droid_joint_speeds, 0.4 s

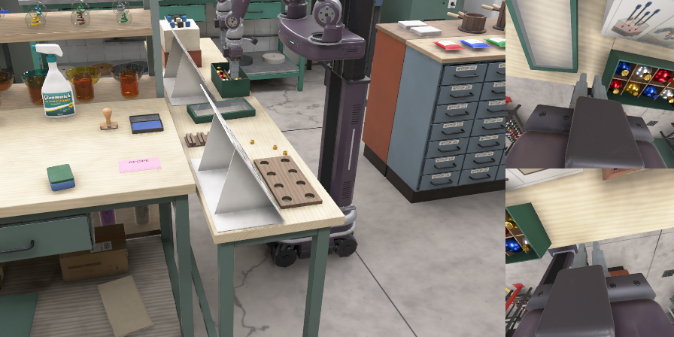R joints 36 15 48 95 -1 22 -35, 329 -387 132, 0 -1 -100, 0 -100 1, 13. L joints -25 26 36 97 0 21 25, 382 35 122, -1 0 -100, -1 -100 0, 13. Torso joints 794. Base. Camera 881 2032 841, -25 -84 -49, -96 27 2

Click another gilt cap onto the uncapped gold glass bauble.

[0.00, 0.00, 0.00, 0.00, 0.00, 0.00, 0.00, 0.86, 0.63, -0.15, 0.16, 0.27, -0.04, -0.29, -0.59, 0.86, 0.000, 0.000, 0.000, 0.000]
